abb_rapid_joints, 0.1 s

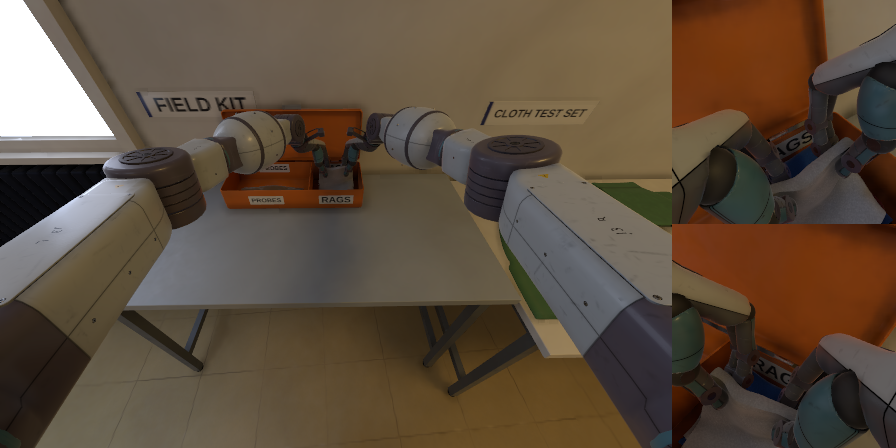R joints 105 12 -100 35 107 -42 13, 1025 -40 917, -12 29 -95, 98 18 -7, 0, tips 22 49 152, 29 69 153, 6 70 153. L joints 103 14 -91 38 96 -44 17, 1020 44 915, -12 -30 -95, -98 17 8, 1, tips 22 -49 152, 30 -70 154, 5 -71 154. Torso joints 482. Base. Head 0 45. Camera 196 0 1448, 71 0 -71, 0 -100 0
T_ROB_R: MoveAbsJ [105.4,12.3,-100.4,34.9,106.9,-41.5,12.8], vmax, fine, tool0;
T_ROB_R: g_MoveTo 0.3;
T_ROB_R: Set_thumb [22.0,48.7,151.6];
T_ROB_R: Set_index [29.1,69.1,153.5];
T_ROB_R: Set_middle [6.4,69.8,153.3];
T_ROB_L: MoveAbsJ [102.6,14.1,-91.0,37.7,95.7,-44.3,16.7], vmax, fine, tool0;
T_ROB_L: g_MoveTo 0.7;
T_ROB_L: Set_thumb [22.3,-49.3,151.8];
T_ROB_L: Set_index [30.0,-70.0,154.1];
T_ROB_L: Set_middle [5.4,-70.8,153.6];
Set_torso [482.1];
Set_base [0.0,0.0,0.0];
Set_head [0.1,45.1];

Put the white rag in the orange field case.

T_ROB_R: MoveAbsJ [105.0,12.2,-100.3,34.9,106.4,-40.2,12.6], vmax, fine, tool0;
T_ROB_R: g_MoveTo 0.0;
T_ROB_R: Set_thumb [24.2,66.8,144.6];
T_ROB_R: Set_index [28.9,56.7,148.6];
T_ROB_R: Set_middle [6.6,64.8,151.2];
T_ROB_L: MoveAbsJ [102.1,13.9,-90.7,37.2,95.4,-43.2,16.1], vmax, fine, tool0;
T_ROB_L: g_MoveTo 0.0;
T_ROB_L: Set_thumb [23.6,-67.3,144.9];
T_ROB_L: Set_index [29.4,-56.5,148.9];
T_ROB_L: Set_middle [5.9,-64.5,150.8];
Set_base [0.0,0.2,0.0];
